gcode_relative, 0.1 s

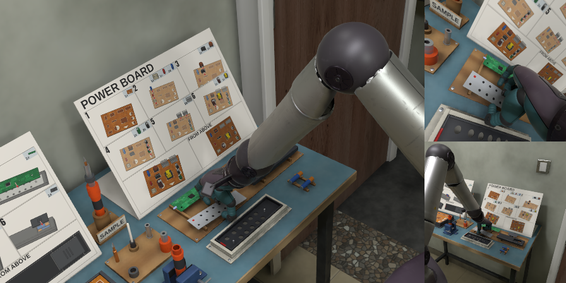R 549 285 11, -1 4 -100, 96 28 0, 27, tips 17 18 106, 16 76 108, 6 43 74, -10 40 66, -22 40 59. Camera -313 596 903, 75 -28 -60, -41 -91 -9

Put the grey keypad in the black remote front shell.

G91 G1 X0.0 Y0.0 Z0.0 A0.0 B0.0 C0.0 S26.0
M100 (thumb) 0.0 2.6 0.1
M100 (index) 0.2 -2.5 0.1
